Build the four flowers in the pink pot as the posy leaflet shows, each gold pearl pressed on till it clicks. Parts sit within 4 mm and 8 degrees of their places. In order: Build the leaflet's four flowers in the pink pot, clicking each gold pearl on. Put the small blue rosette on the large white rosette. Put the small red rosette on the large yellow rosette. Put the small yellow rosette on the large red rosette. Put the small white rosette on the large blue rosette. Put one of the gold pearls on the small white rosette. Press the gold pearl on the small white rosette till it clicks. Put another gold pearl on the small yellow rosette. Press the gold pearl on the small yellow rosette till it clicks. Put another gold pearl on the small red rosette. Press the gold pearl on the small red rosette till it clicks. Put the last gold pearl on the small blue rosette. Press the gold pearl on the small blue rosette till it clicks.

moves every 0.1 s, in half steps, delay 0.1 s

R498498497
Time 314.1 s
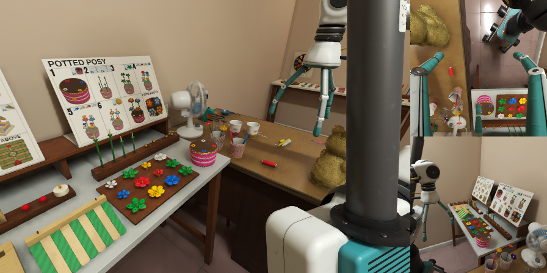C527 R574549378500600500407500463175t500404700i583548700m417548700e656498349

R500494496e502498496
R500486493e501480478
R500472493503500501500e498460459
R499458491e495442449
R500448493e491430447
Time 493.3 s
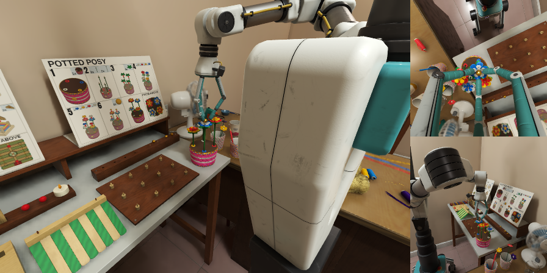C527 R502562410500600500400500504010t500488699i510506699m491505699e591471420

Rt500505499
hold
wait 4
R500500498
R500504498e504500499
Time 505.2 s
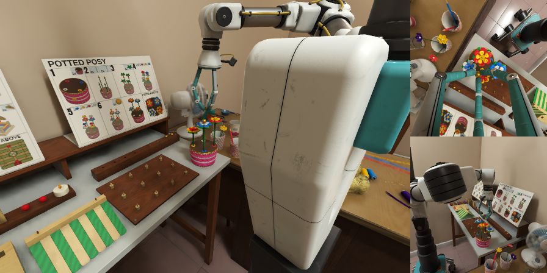C527 R508558422498600500447499415011t500486700i509506701m490506701e600482423

Re527506492
hold
R499498496
hold
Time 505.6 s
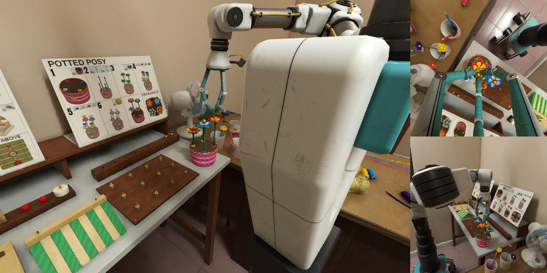C527 R511558421499600500447499415011t500486700i509506701m490506701e603482422

hold
R505512493
R508524490
R508528490
R505524493
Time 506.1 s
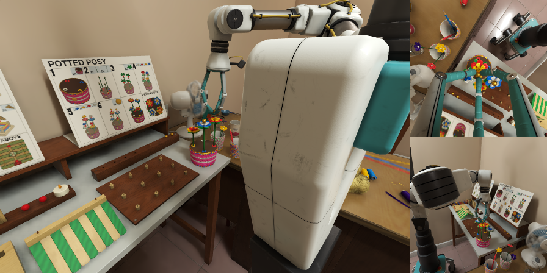C527 R512560421499600500447500415011t500486700i509506701m490506701e603483422

R501518496
R501516496
hold
hold
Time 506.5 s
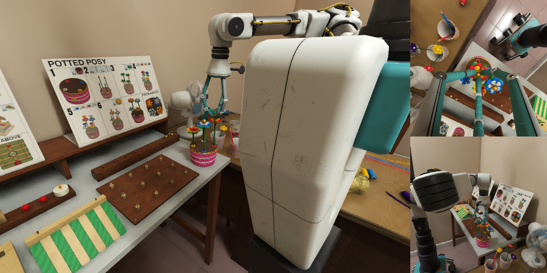C527 R512565420500600500447500415011t500486700i509506701m490506701e604485422

hold
Rt500495500i505503500m495503500
Rt500496499i504502499m496502499
R500498498
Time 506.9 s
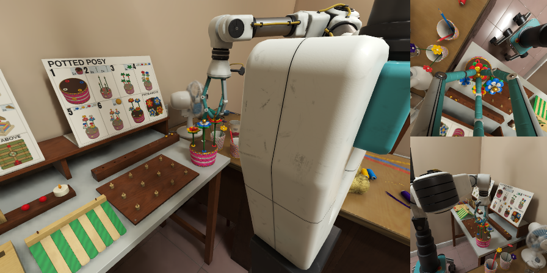C527 R512565420499600500447500415015t500485700i511507700m488507701e604485422

Rt500498500i503502500m497502500
Rt500499500i502501500m498501500
Rm499501500
hold
Rt500501500
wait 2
R499488496
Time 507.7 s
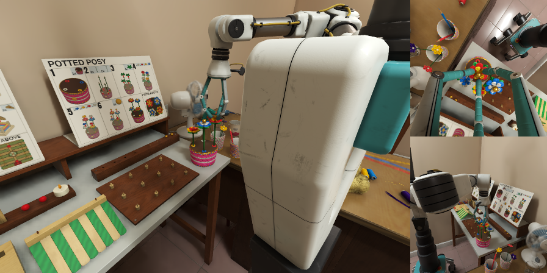C527 R512565420499600500447500415022t500483699i515509700m485509700e604485422

R502478498
R502478498
hold
hold
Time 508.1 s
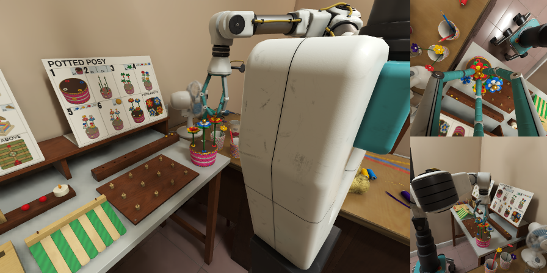C527 R513562420499600500447500415022t500483699i515509700m485509700e604485422

hold
Rt500510500i489493498m510494499
R499498496m512493498
Rt500510499i490494498
Rt500505499
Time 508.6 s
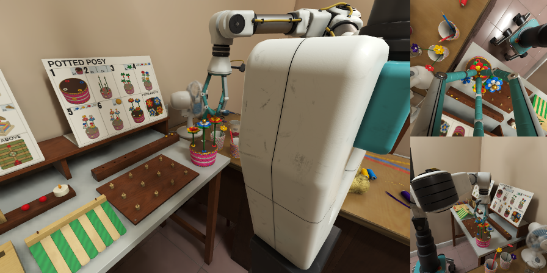C527 R513562420499600500447500415001t500492699i506503698m494503699e604485422

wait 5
R500500498
R500502498
R502504500
R504506499
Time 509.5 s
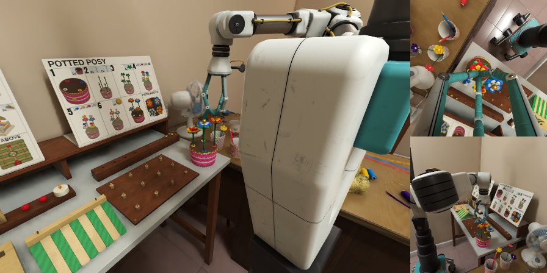C527 R513562420499600500447500415000t500494699i505503698m494503699e604485422

R504510499i495497499
R504514497i493496499
R502516498t500503500i492495499m504498499
R502516498t500506499i490495498m507497498
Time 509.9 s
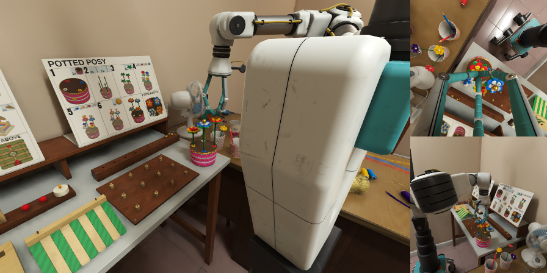C527 R513563421499600500447500415000t500493699i504502699m493503699e605486422

Rt500508499m510496497
R501514496500500498500t500510497i489494495m514495495
Rt500512496i488492494m517493494
Rt500514495i489491494m517492493
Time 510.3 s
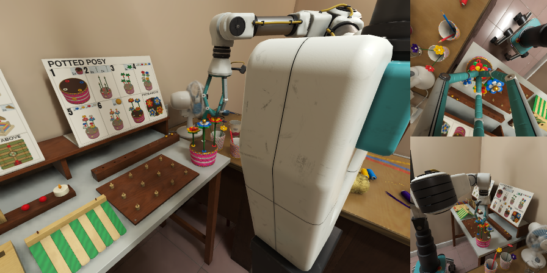C527 R513563421499600500447500415000t500494700i504504699m493504699e605486422

Rt500515494i488490494
hold
hold
R502506498
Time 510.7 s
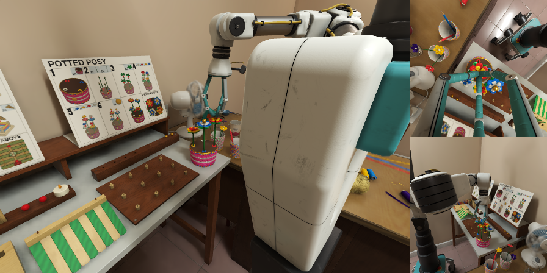C527 R513563421499600501447500415000t500495699i505504699m494505699e605486422

R502500498
R499498494
R498498492
R498498490
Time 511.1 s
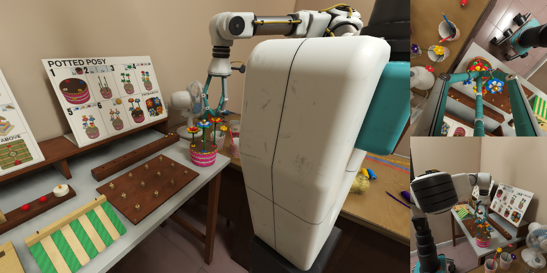C527 R513563421500600500447500415000t500496699i505504699m494505699e604485422

R498498490t500501500i496495498m505493498
R498498490i494494496m507490496
R499496494i497496498m504494498
Rt500502499i497499499m503498499
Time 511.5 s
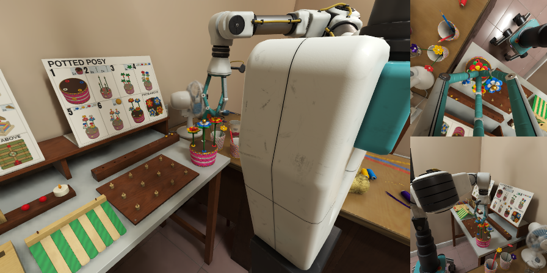C527 R513563420500600500447500415000t500494700i505502698m495502699e604485422

hold
Rm503499499
Ri498499499
hold
R499498496
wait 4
R499490496t500493501i505503501m494503501
R501478494t500488501i510506501m490506501e507492494
R499462496t500489500m491505500e507486492
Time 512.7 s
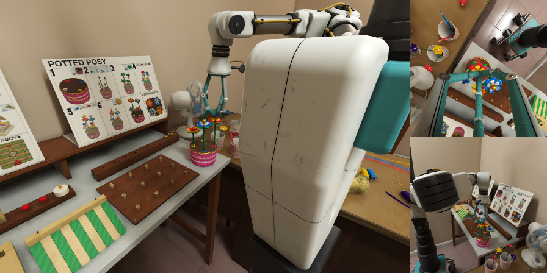C527 R513562420500600500447500415005t500491700i508504699m492504699e604484422

R499450496e504480491
R499446496
R499450496
R499466496
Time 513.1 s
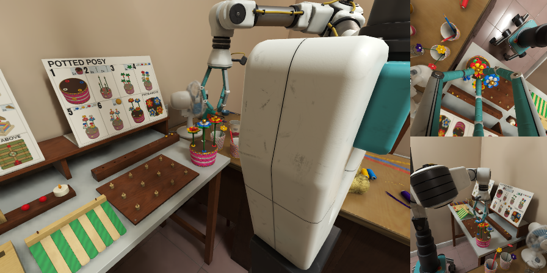C527 R512554419500600500446500416023t500482699i516509700m485509699e604480421

hold
R500494498
R500496498
hold
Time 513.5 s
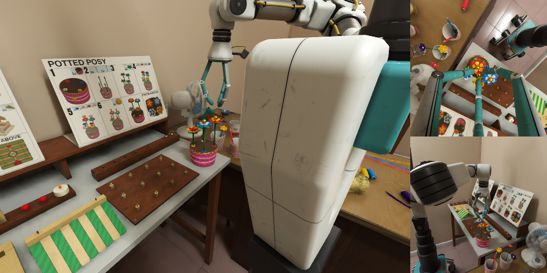C527 R513551419500600500447500415023t500482699i516509700m485509699e604480420

hold
hold
R479490508500498500500
R458484523500496500500
R432490537500492500500
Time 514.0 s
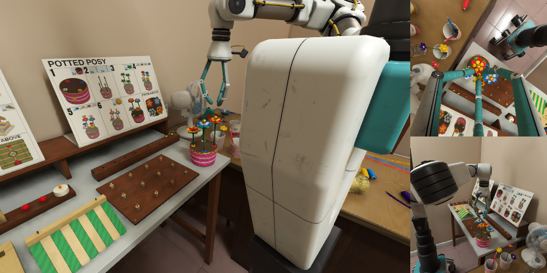C527 R510550421500600500447500415023t500482699i516509700m485509699e601479421

R420504546502490500500e428484515
R414520549502488500500
R414528549502488502500
R423530543500488502500
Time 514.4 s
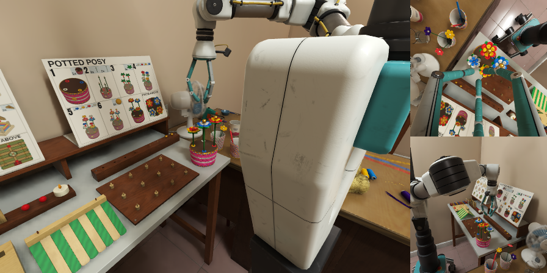C527 R498552429501600500452500412023t500482699i516509700m485509699e590476423

R436528536500488502500
R460518523
hold
R494500499502498502500
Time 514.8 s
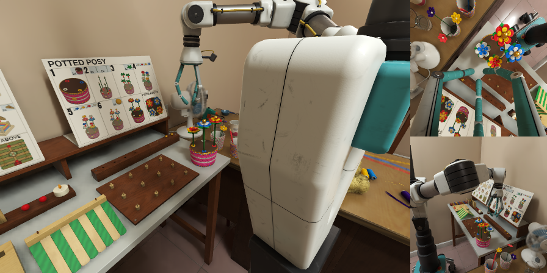C527 R487557435500600499458500409023t500482699i516509700m485509699e579478426

hold
hold
R500498498
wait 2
R502498498
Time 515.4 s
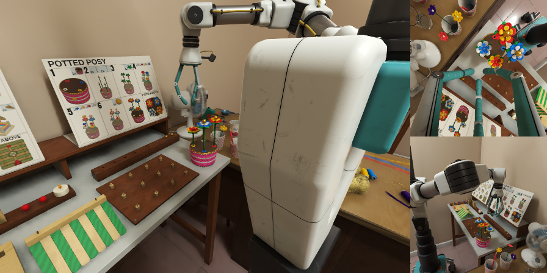C527 R487557435500600500458500409023t500482699i516509700m485509699e578478426

hold
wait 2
R472500514500496500500e472500502
R445508530500494500500e444502504
R419530544500488500500e417510505
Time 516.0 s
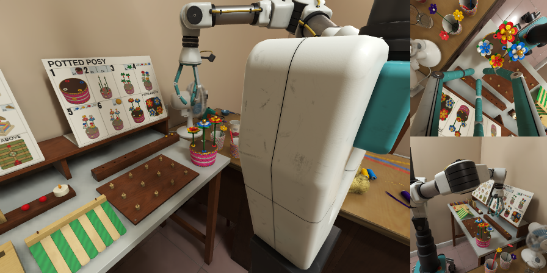C527 R483557438500600500460500408023t500482699i516509700m485509699e574478426

R412554549500484500500
R412570549502480500500
R418582548502476502500
R425592542502476502500
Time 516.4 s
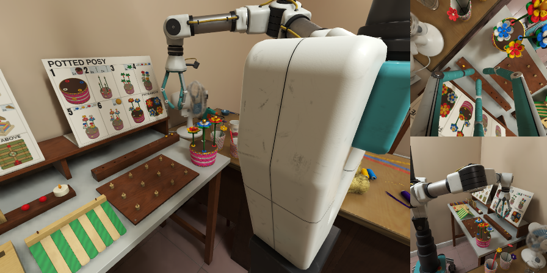C527 R468568447501600500470500405023t500482699i516509700m485509699e557484427

R434600538502476502500e421562502
R445608532502480502500e431564500
R454610526502484502500e440566498
R470602514500490502500e459564500
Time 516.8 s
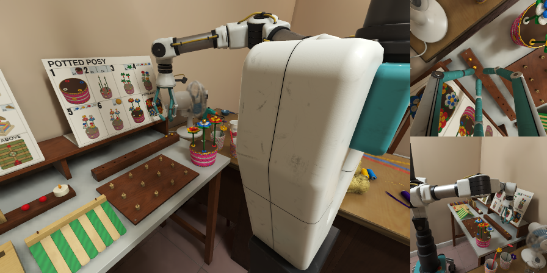C527 R458587453500600500483500402023t500482699i516509700m485509699e544495427

R483586508502494502500e471550500
R494556499
hold
R500506498
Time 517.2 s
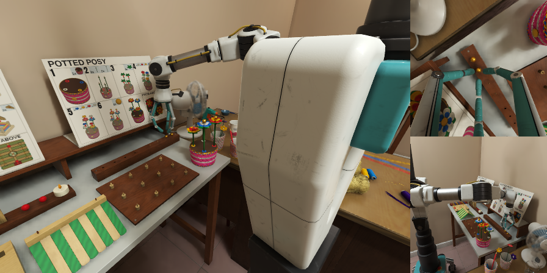C527 R456599454500600500485500401023t500482699i516509700m485509699e541501427

hold
hold
R502514498
R504530497
